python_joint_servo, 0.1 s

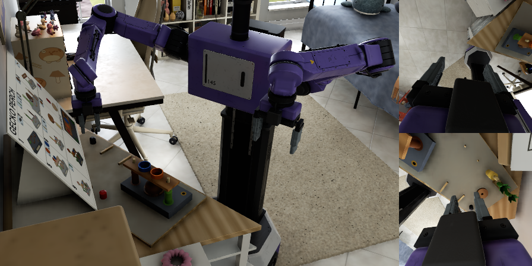R joints 133 63 44 106 -46 -93 17, 515 -334 188, 0 1 -100, 71 -71 -1, 40. L joints 158 52 39 100 -15 -116 69, 490 309 367, -3 0 -100, -1 -100 0, 94. Torso joints 755. Base. Camera 1389 581 1006, -72 -40 -56, -51 86 3
right.servo_j([2.322, 1.104, 0.772, 1.848, -0.810, -1.630, 0.294])
right.gripper.move(0.040)
left.servo_j([2.757, 0.911, 0.688, 1.745, -0.267, -2.017, 1.209])
left.gripper.move(0.094)
torso.move(0.755)
base.move(0.000, 0.000, 0.000)

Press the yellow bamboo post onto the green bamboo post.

right.servo_j([2.171, 1.042, 0.800, 1.620, -0.838, -1.549, 0.104])
left.servo_j([2.756, 0.910, 0.688, 1.743, -0.266, -2.017, 1.208])
